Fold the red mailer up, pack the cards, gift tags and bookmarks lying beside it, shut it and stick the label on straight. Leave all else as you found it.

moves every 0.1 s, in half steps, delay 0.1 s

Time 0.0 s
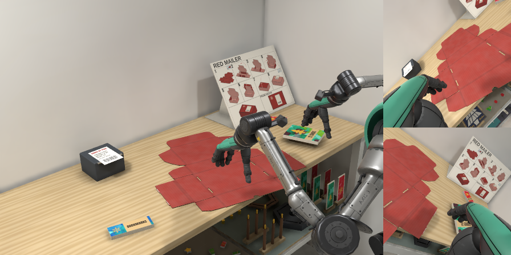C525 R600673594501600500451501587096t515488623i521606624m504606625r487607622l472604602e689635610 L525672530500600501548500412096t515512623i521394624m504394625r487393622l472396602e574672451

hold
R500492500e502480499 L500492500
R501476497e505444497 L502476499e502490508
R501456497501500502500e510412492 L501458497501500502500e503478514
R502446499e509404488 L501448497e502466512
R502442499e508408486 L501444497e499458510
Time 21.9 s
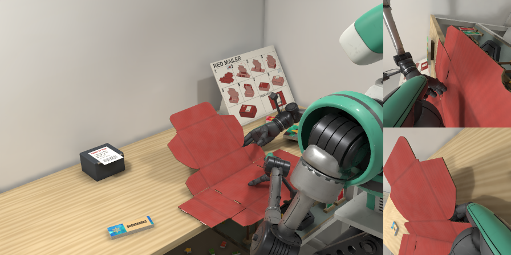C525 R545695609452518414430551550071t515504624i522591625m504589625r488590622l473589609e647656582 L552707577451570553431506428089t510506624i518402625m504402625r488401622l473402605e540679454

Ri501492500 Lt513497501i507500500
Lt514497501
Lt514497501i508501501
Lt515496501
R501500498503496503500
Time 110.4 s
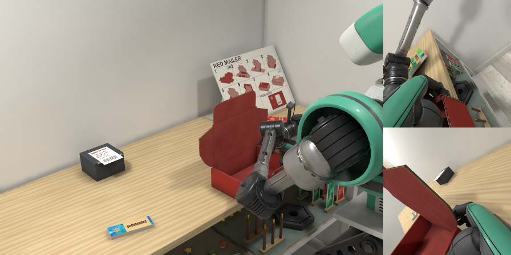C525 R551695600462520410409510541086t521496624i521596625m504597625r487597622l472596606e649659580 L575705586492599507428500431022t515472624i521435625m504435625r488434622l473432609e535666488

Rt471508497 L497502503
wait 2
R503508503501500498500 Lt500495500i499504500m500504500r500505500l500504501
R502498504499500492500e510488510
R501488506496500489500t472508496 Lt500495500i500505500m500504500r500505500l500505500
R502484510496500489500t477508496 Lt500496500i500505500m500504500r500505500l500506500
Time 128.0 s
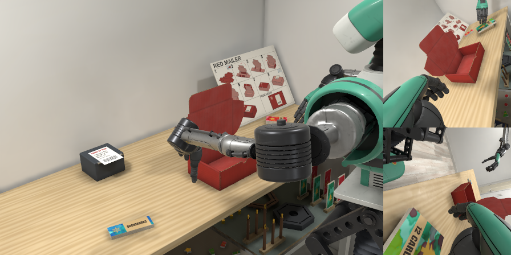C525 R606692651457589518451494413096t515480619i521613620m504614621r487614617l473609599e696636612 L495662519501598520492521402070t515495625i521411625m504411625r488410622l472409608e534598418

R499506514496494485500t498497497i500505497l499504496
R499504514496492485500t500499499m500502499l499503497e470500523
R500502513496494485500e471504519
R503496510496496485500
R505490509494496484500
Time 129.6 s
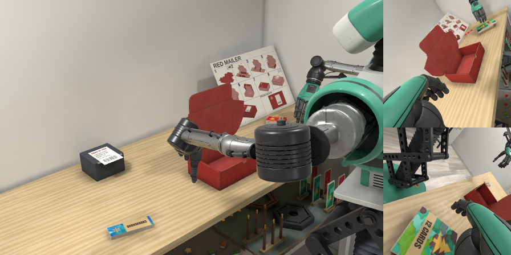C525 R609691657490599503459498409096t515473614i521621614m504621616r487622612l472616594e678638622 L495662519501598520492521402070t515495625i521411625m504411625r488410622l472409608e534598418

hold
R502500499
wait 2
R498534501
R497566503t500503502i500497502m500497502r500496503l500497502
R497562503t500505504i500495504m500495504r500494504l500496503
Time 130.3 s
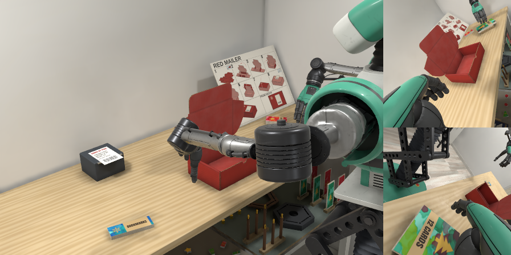C525 R609695657490599503459498409096t515473614i521621615m504621616r487622612l472615594e678638622 L495662519501598521492521402070t515495625i521411625m504411625r488410622l472409608e534598418

R500532503t500505503i500495504r500494504
R501518502i500495503m500495503r500496502
R502514499t500502501
R499510498t500502501m500498501
Rt500502500i500497501m500499500
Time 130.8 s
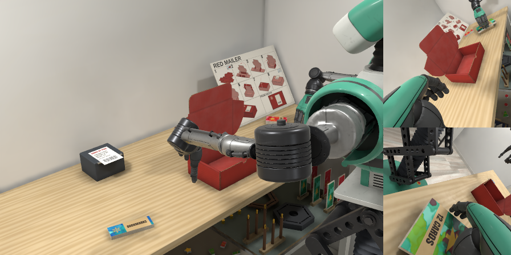C525 R609703657490599503459498409096t515479618i521614619m504614620r487615617l473609599e676643621 L495662519501598521492521402070t515495625i521411625m504411625r488410622l472409608e534598418

R500500500t500498499i500500501
Rt500501500
Rt501500500m500501500
R496502498l499504497
R492506496t500501501i500494503m500499501r500498502l499494504
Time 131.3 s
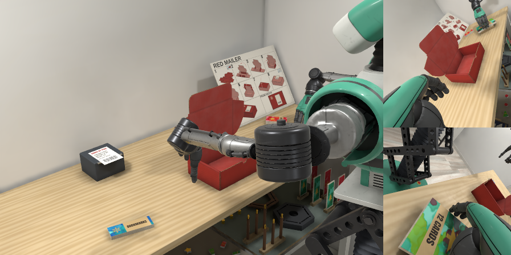C525 R609703657490599503459498409096t515480618i521614620m504614620r487615617l473609599e676643621 L495662519501598520492521402070t515495625i521411625m504411625r488410622l472409608e534598418

Rt500507504i500488505m500492504r500492505l499492505
Rt500510506i500485505m500488505r500488505
Rt500511505i500496501m500489503r500487503l500496502
Rt500500499i500502500m500501500r500495501l500502499
Rt500514503i500495502m500501500
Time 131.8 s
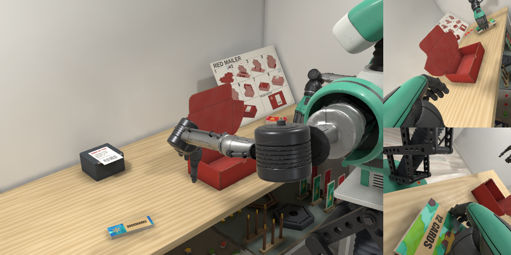C525 R608704657490599503460498409096t515483621i521606624m504605625r487604621l473598606e675643621 L495662519501598521492521402070t515495625i521411625m504411625r488410622l472409608e534598418

Rt500529504i499485504m500497500r500497501
Rt500540504i499478505m500491501r501494501
Ri499477504r501493502
Rt500539503i499475505m500489502l500499500
R499498498r501492502
R500488500r501493502
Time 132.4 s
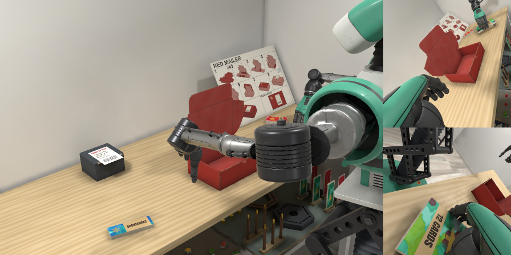C525 R608704657490599503460499409096t515487622i521606624m504605625r487606622l473600605e675643621 L495662519501598521492521402070t515495625i521411625m504411625r488410622l472409608e534598418

R500476500m500490501
R500452500
R500434497
R500426497
R500432500
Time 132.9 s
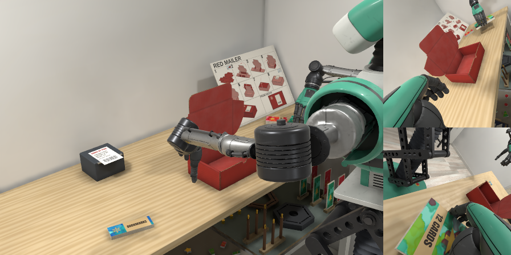C525 R608694657490599503459499409096t515487623i521607624m504606625r487606622l473597606e677640621 L495662519501598520492521402070t515495625i521411625m504411625r488410622l472409608e534598418

R500456500
hold
hold
hold
R472476476500506500500t499538502i500475505r501494501e503490503
R441456453500512500500
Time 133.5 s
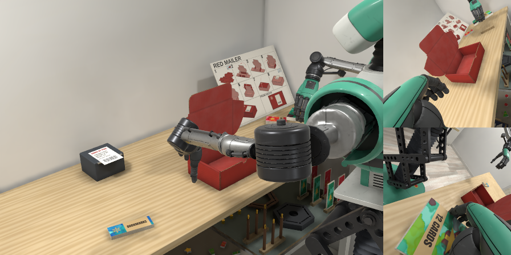C525 R608686657490599503459498409096t516487623i521607624m504606625r487606622l473597606e678637622 L495662519501598520492520402070t515495625i521411625m504411625r488410622l472409608e534598418

R422462435500514500500
R416486429500512500500
R412500428500512500500t498537502i499474505r501492502
R412502428498512501500
R412502428498512501500
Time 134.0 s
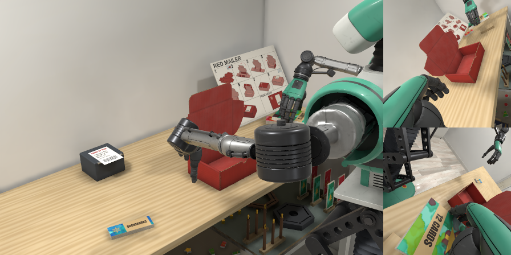C525 R589681641491599504450499413096t515488623i521607624m504606625r487606621l473598606e675640622 L495662519501598520492521402070t515495625i521411625m504411625r488410622l472409608e534598418

R414502429500512503500
R414500429501512502500
R412498428501512502500
R412498428500512503500
R414498429500512503500
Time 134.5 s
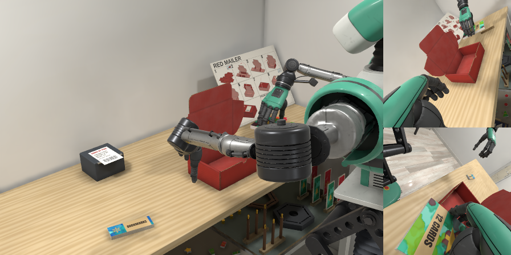C525 R567681622492599506441500419096t515488623i521607624m504606625r487606622l473598606e661648622 L495662519501598520492520402070t515495625i521411625m504411625r488410622l472409608e534598418

R415498428500512503500t499536502i500474505
R412498428500514503500
R411500432500516503500
R409504436500516500500
R404512448500516500500
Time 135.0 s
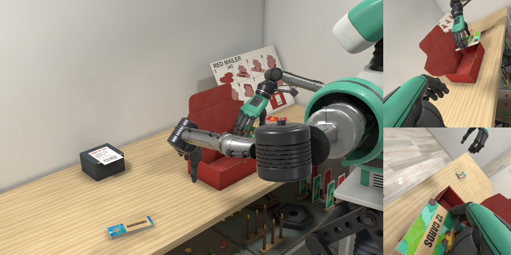C525 R544681604491599506431499427096t515488623i522607624m504606625r488606622l473598606e643654618 L495662519501598520492520402070t515495625i521411625m504411625r488410622l472409608e534598418

R404518464498514501500
R438514482498510501500t500535503m500489501r500492502
hold
hold
hold
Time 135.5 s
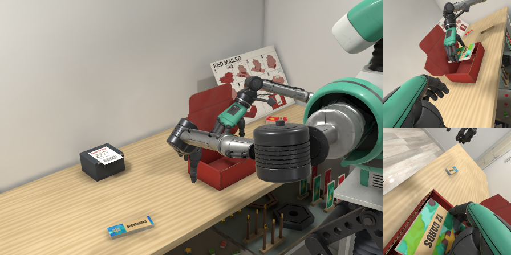C525 R526684595493600507424499434096t514487622i522606624m504606625r487606622l473598605e627656613 L495663519501598520492520402070t515495625i521411625m504411625r488410622l472409608e534598418

R501500502501500502500
hold
R494504505
R487514516
R486522517
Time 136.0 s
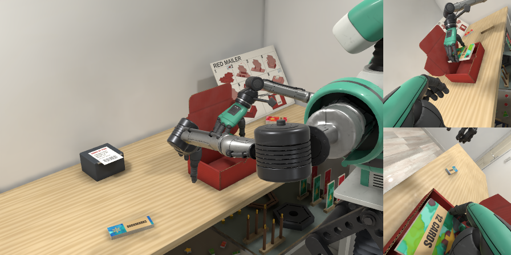C525 R526684596492599507425499434096t515487622i522606624m504606625r487606622l473598605e627656613 L495662519501598521492521402070t515495625i521411625m504411625r488410622l472409608e534598418

R492530509
R498532501
R502534499
R503538500
R501544502t501536503i499474505
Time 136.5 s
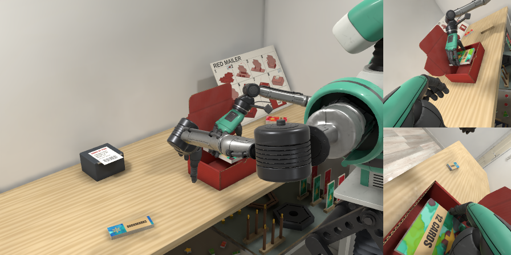C525 R524692598492599507425499434096t515487622i522606624m504606625r487606622l473599605e627657611 L495662519501598520492521402070t515495625i521411625m504411625r488410622l472409608e534598418

R500548500
R500552500
R500546500
R500536500
R502522499t499517504i499487504m500495501r500497501l500501500
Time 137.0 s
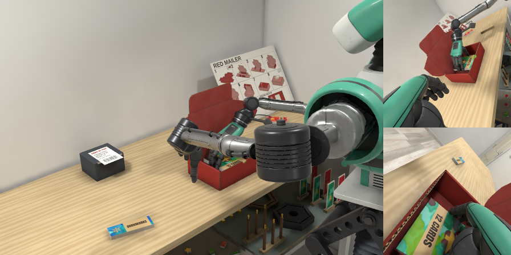C525 R524705598492599507424499434096t516487622i521607624m504606625r487606622l473599605e628661609 L495662519501598520492521402070t515495625i521411625m504411625r488410622l472409608e534598418

R500510500t499500500i500499500m500500501r501500500l500499500
Rt500499500i500501500m500501500r500501500l500501500
Ri500502499m500502499r500502499l500502499
Rt501500500i500503499m500503499r500503499l500503499
Rt500499499i500503498m500503498r500503498l500502499
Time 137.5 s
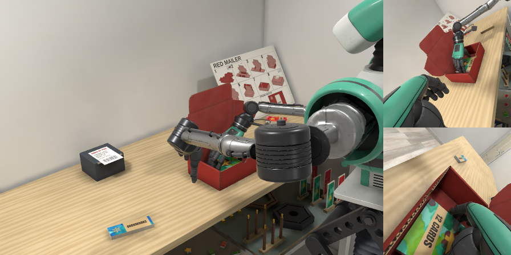C525 R524708598492599507424499434096t516484622i521608623m504607625r487607622l473600605e628662608 L495662519501598521492521402070t515495625i521411625m504411625r488410622l472409608e534598418

Rt500494497i500508495m500508496r500509495l500509494
Rt499491495i500509495
Rt499496497i500509494m500505497r500505497
Ri500505496m500501499
Ri500502498
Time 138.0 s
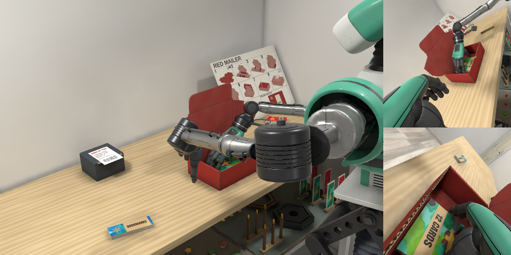C525 R524708598492599507424499434096t515476617i521615620m504615621r487616617l473607600e628662608 L495662519501598521492521402070t515495625i521411625m504411625r488410622l472409608e534598418

Rt501501500i500502498l499504497
Rt500501500
hold
Rl499504497
hold
R500492500
R500478500l499503498
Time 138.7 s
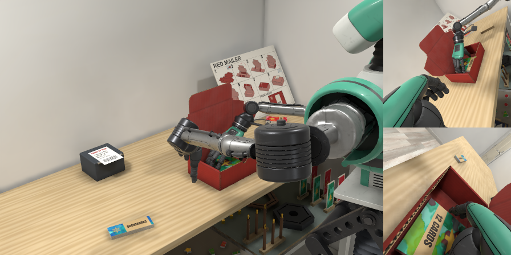C525 R524708598492599507424499434096t515479618i521613621m504615620r487615617l473610598e628662608 L495662519501598520492521402070t515495625i521411625m504411625r488410622l472409608e534598418

R500460500e500484516
R500442500
R502430499
R501424502
R500426500
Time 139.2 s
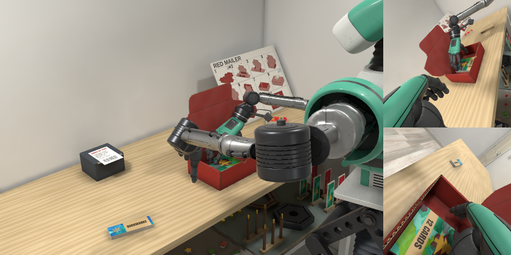C525 R524696598492599507425499434096t515479618i521613621m504615620r487615617l472613596e627658611 L495662519501598520492521402070t515495625i521411625m504411625r488410622l472409608e534598418

R500426500
R502442499
R500470500
hold
hold
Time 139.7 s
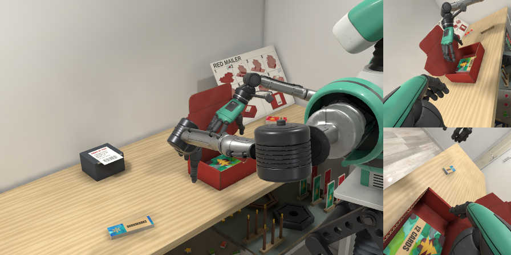C525 R524681598492599507424499434096t515479618i521613621m504615620r487615617l472613596e625654614 L495662519501598521492521402070t515495625i521411625m504411625r488410622l472409608e534598418

hold
R515496505500516500500t500506503i500487504m500494503r500495503l500495504
R532494513500532503500t500511506i500482505m500489505r500489505l500490507
R540494519501540504500t500512505i500484503m500488504r500488505l500490507
R540496519501538504500t500511503i501494499m500489502r500489502l501489506
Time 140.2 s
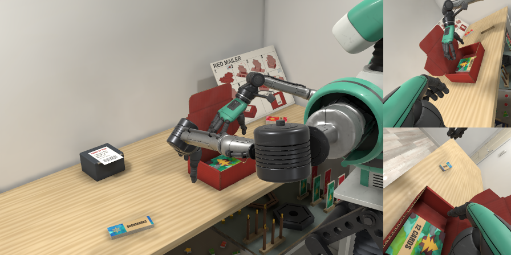C525 R527681599492599508418498443096t515484621i520600626m504610623r487611619l472608600e630655615 L495662519501598521492521402070t515495625i521411625m504411625r488410622l472409608e534598418

R540496519503538503500t500510502m500490501r500490501l501491505
R540496519503538503500t500505501m500494501r500495500l500496502
R539494522501538504500t500502500m500495500r500495500
R541494523500538503500t500503500m500496500r500496500l500499501
R543494526500538503500i500498501m500500499
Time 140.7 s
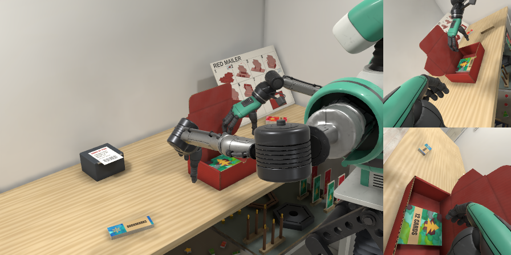C525 R537679605492599512403495475083t515497625i521594625m504596626r487597622l472597606e644657617 L495662519501598521492521402070t515495625i521411625m504411625r488410622l472409608e534598418

R542494528501538502500t500511501i499494501m500498500
R543494529501538502500t500501500i500499500m500499500
R544494531500538503500t500506500i500497500m500497500
R548494535498538501500t500496499i500504499m500499500
R549494537498538501500
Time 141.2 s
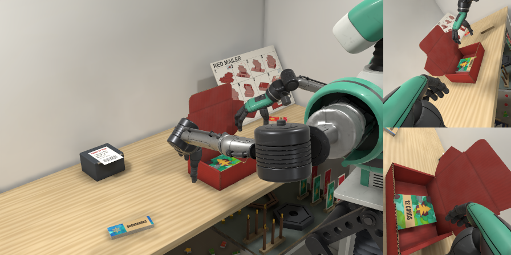C525 R548678612494599514401492509074t515503625i521591626m504593625r487594622l473594608e655657617 L495662519501598521492521402070t515495625i521411625m504411625r488410622l472409608e534598418

R549494540498538501500i500503500m500501500
R552494543498538501500
R553494547498538501500
R556494550497538500500
R555494556499540498500
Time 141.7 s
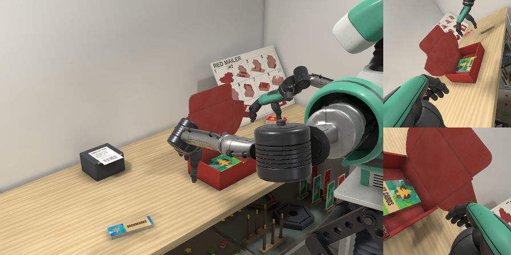C525 R562677623497599514410491543078t515500624i521593626m504593625r487594622l473594608e667655616 L495662519501598521492521402070t515495625i521411625m504411625r488410622l472409608e534598418

R554496564499540498500
R548500575497538500500
R541504583496538498500
R534508592497538497500
R527512597497538497500
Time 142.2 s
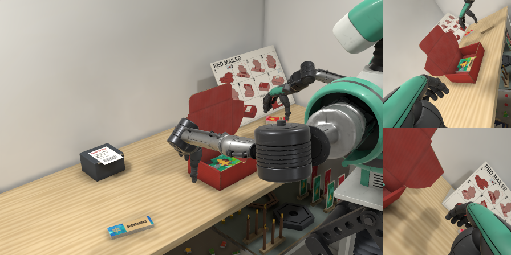C525 R575676641502599511430494571078t515500624i521593626m504593625r487594622l473594608e674651616 L495662519501598521492521402070t515495625i521411625m504411625r488410622l472409608e534598418

R523516601499538498500
R520516601499540498500
R520516601499540498500
R518516598499538498500
R516516594500538497500
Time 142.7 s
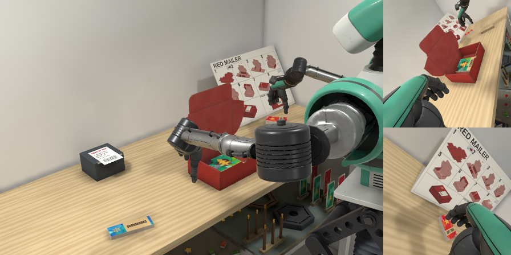C525 R581680667507600507459497591078t515500624i521593626m504593625r487594622l473594608e667652618 L495662519501598520492521402070t515495625i521411625m504411625r488410622l472409608e534598418

R517516588500538497500
R517516582502538499500
R517520575500538500500
R513528565501538502500
R510536555503538500500
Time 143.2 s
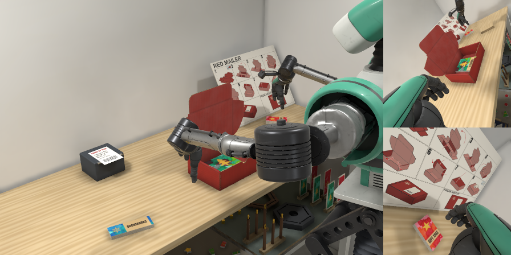C525 R585685690511599502493499600078t515500624i521593626m504593625r487594622l473594608e654652620 L495662519501598520492521402070t515495625i521411625m504411625r488410622l472409608e534598418

R506548535503538500500
R503552516503536500500
R500536503503524500500
hold
hold
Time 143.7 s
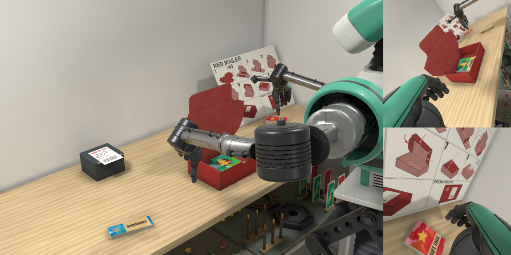C525 R587696697511599499523498597078t515500624i521593626m504593625r487594622l473594608e643653619 L495662519501598520492520402070t515495625i521411625m504411625r488410622l472409608e534598418

R500500500
R498504501
R492526496e494500500
R486546493500502500500t500504500i500498500m500497500r500498500l500497501
R489546493t500505500i500496500m500495500r500495500
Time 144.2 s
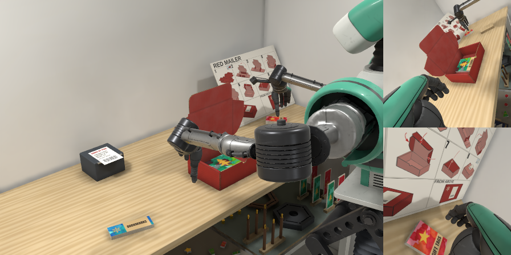C525 R586698697510599500524497597078t515500624i521593626m504593625r487594622l473594608e642653619 L495662519501598521492521402070t515495625i521411625m504411625r488410622l472409608e534598418

R495534497i500496500
R500526500t500504500i500499500m500499500
R502524499t500510500i500496500m500498500
R502514499t500501500i500499500m500499500
Rt500498500i500499500
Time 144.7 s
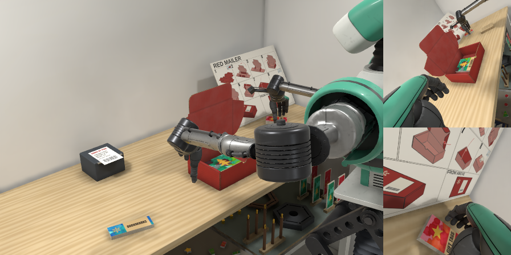C525 R585707696511599500525498597067t515507624i521589626m504589625r488589622l473588609e640655618 L495662519501598520492521402070t515495625i521411625m504411625r488410622l472409608e534598418

hold
Rt500503500i500498500m500497500r500497500l499500500
Rt500511500i500492500m500492500r500492500l499494500
R500500500t500512500i500489500m500488500r500488500l499491500
Rt500511500i500489500m500488500r500488500l500492499
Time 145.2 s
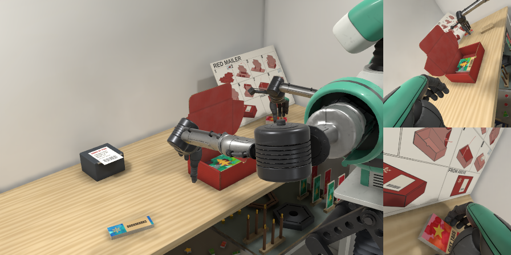C525 R585708696511599500525497597060t515510624i521586626m504585625r488586622l473586610e640655617 L495662519501598520492521402070t515495625i521411625m504411625r488410622l472409608e534598418

Rt500504500i500489500m500493500r500489500l500492499
Rt501513498i500496499m500499499r500499500l500498500
Rt502529493i500491498m500497498r500497499
Rt503541487i499485496m500494497
Rt502537489i499482497m500491498r501495499
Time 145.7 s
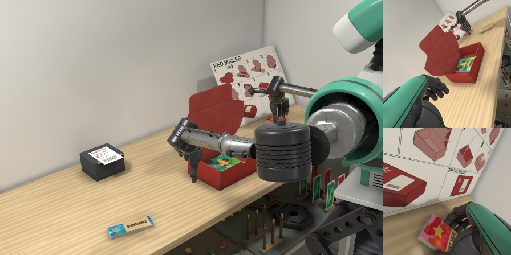C525 R585708696511599500525498597047t516516624i521578625m504579625r487578622l472577609e640655617 L495662519501598520492521402070t515495625i521411625m504411625r488410622l472409608e534598418

Rt501537488i499477495m500487497l500497500
R500496500
R500488500i500477495
R500474500
R500452500
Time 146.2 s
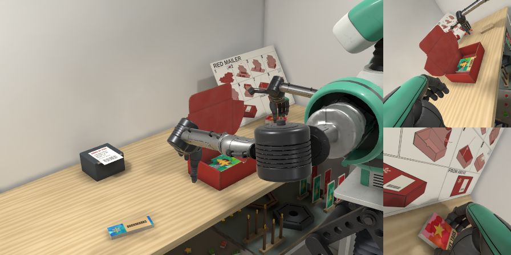C525 R585707696511599500525497597046t517518624i520579625m503579625r488578622l472574610e640655617 L495662519501598520492521402070t515495625i521411625m504411625r488410622l472409608e534598418

R500434500
R501428502
R502434499
R502456499t500537488
hold
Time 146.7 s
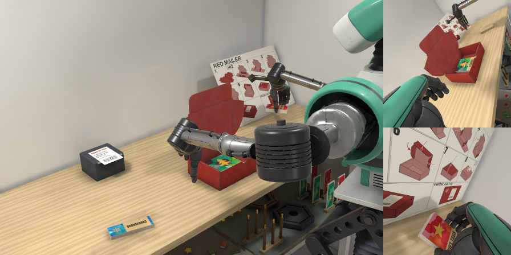C525 R585692696510599500525497597046t517518624i521579625m503579625r488578622l472574610e641652620 L495662519501598520492521402070t515495625i521411625m504411625r488410622l472409608e534598418

hold
hold
R487470472500490500500
R475442443502480499500
R469446417502474499500e533508498
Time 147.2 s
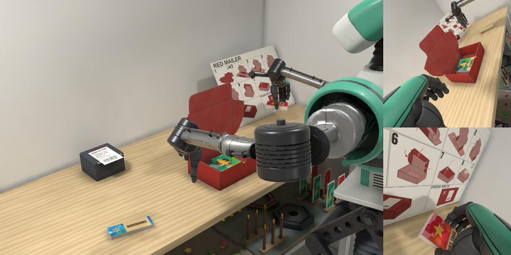C525 R584688695510599500522498597046t516518624i521579625m503579625r488578622l472574610e642652620 L495662519501598520492520402070t515495625i521411625m504411625r488410622l472409608e534598418

R467472402500472500500e533514493
R466488395500472500500t499537488i500478496m501488498e531520487
R468492394500470500500e525520486
R469494392499468498500e522518486
R469494392499466498500e518516487
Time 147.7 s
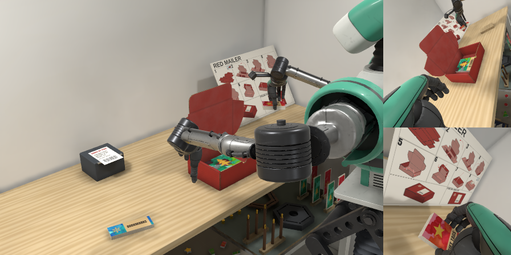C525 R576680670510599505498495600046t514518624i521578625m504579625r488579622l472574610e650655618 L495662519501598520492521402070t515495625i521411625m504411625r488410622l472409608e534598418

R466496392499464498500e510514487
R463500395499464498500e502514487
R456502398499466498500
R448504402499468498500
R441504406498468501500
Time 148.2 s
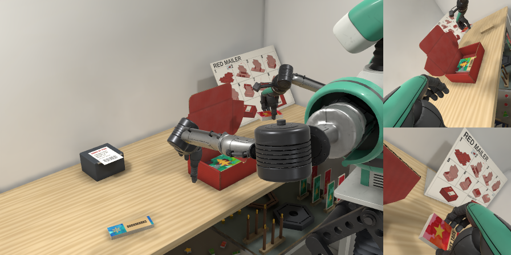C525 R567679643509599508468495595046t514518624i521578626m504579626r488579622l472574610e652659615 L495662519501598520492521402070t515495625i521411625m504411625r488410622l472409608e534598418

R436506410498470501500t503537488m501486496r500494499
R433506412497474500500
R432506414499476498500
R430506415500478500500e439506481
R432504416498482501500e438504479
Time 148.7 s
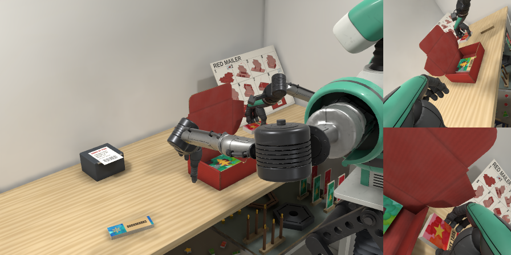C525 R551681620507599509445496583046t514518624i521578626m505579625r488579622l472574610e640664610 L495662519501598520492520402070t515495625i521411625m504411625r488410622l472409608e534598418

R429502419497486500500
R422504424497488500500
R411508439
R412512454498496501500
R441508474
